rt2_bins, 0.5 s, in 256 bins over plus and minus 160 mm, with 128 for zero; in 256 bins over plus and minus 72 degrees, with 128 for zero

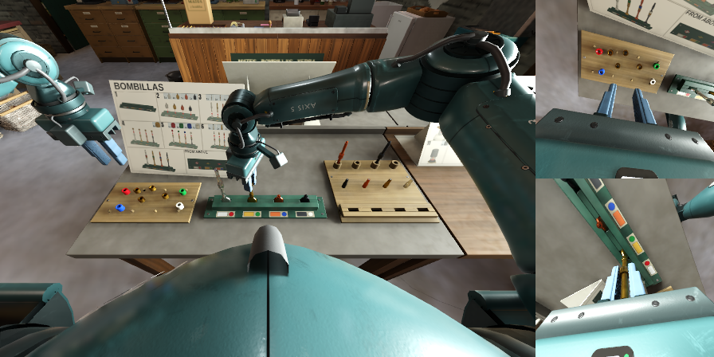R 406 48 113, 0 0 -100, -93 36 0, 15. L 421 377 190, 0 1 -100, 0 -100 -1, 30. Base. Head 0 50. Camera 106 0 491, 64 0 -77, 0 -100 0

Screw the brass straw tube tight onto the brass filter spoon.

0 128 128 128 128 128 27 237 128 128 128 128 128 128 186 128 128 128 128 128
